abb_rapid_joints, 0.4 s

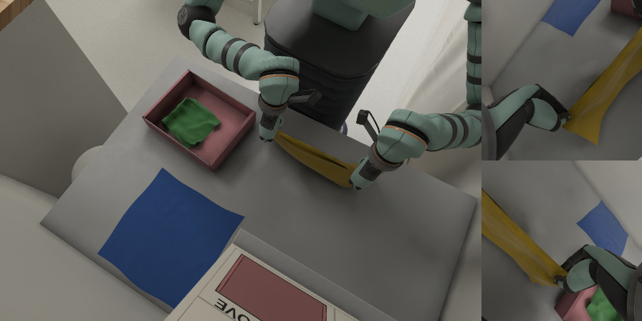R joints 49 14 -58 102 85 -131 120, 345 34 900, -44 -3 -90, 89 7 -45, 0, tips 11 36 102, 14 46 104, 4 45 104. L joints 12 39 -14 126 91 -138 91, 335 258 912, -44 -2 -90, -90 -2 44, 0, tips 15 -39 102, 14 -49 105, 4 -43 103. Torso joints 316. Base. Camera 674 181 1598, -28 -23 -93, -57 82 -3
T_ROB_R: MoveAbsJ [48.8,13.6,-57.6,102.1,84.9,-130.8,120.3], vmax, fine, tool0;
T_ROB_R: g_MoveTo 0.0;
T_ROB_R: Set_thumb [11.3,35.9,102.4];
T_ROB_R: Set_index [14.2,45.9,104.1];
T_ROB_R: Set_middle [3.6,45.4,104.0];
T_ROB_L: MoveAbsJ [12.2,39.2,-13.5,126.3,91.4,-138.2,90.6], vmax, fine, tool0;
T_ROB_L: g_MoveTo 0.0;
T_ROB_L: Set_thumb [14.7,-38.6,101.9];
T_ROB_L: Set_index [13.6,-49.0,105.3];
T_ROB_L: Set_middle [3.6,-43.2,103.2];
Set_torso [315.7];
Set_base [0.0,0.0,0.0];

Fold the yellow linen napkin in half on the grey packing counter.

T_ROB_R: MoveAbsJ [50.6,12.5,-54.8,95.0,81.9,-126.4,112.2], vmax, fine, tool0;
T_ROB_R: Set_thumb [16.1,56.1,92.3];
T_ROB_R: Set_index [16.3,31.6,98.1];
T_ROB_R: Set_middle [3.9,39.4,101.0];
T_ROB_L: MoveAbsJ [17.2,36.2,-13.1,118.5,88.9,-137.3,85.8], vmax, fine, tool0;
T_ROB_L: Set_thumb [15.9,-55.7,92.3];
T_ROB_L: Set_index [16.8,-30.6,97.3];
T_ROB_L: Set_middle [4.0,-38.4,100.6];
Set_torso [314.5];
